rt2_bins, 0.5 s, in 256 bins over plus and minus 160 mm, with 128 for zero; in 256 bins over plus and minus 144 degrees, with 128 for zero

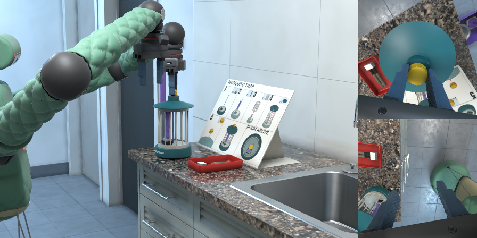R 554 -325 318, 0 0 -100, -89 -46 0, 60. L 699 -72 248, 0 0 -100, 49 87 0, 29. Base. Camera 127 -2059 524, 28 94 -18, 96 -29 0

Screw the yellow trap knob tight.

0 128 128 128 128 128 128 115 128 128 128 128 128 128 159 128 128 128
